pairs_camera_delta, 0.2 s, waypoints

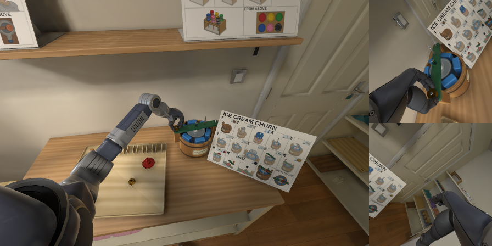R 475 147 307, 39 54 74, 53 -79 31, 96, tips 15 -12 123, 21 106 124, 4 106 125, -13 107 122, -28 104 102. L -42 23 774, -1 72 69, -76 45 -47, 20, tips 18 -29 124, 24 -63 125, 6 -64 124, -10 -43 56, -22 -42 51. Base. Camera 1598, 0 -72 -69

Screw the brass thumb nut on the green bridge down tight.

R: position x=+0 y=+0 z=+0 rotation rx=-0.1 ry=+0.0 rz=+0.0 | L: position x=-1 y=-1 z=+1 rotation rx=+0.0 ry=+0.4 rz=+0.5 grip=-14 thumb thumb_x=-2 thumb_y=-3 thumb_z=-1 index index_x=+0 index_y=+1 index_z=+0 middle middle_x=+0 middle_y=+1 middle_z=+0 ring ring_x=+0 ring_y=+0 ring_z=+0 little little_x=+1 little_y=+1 little_z=+1 | base forward=+0 left=+0 turn_left=+0.0
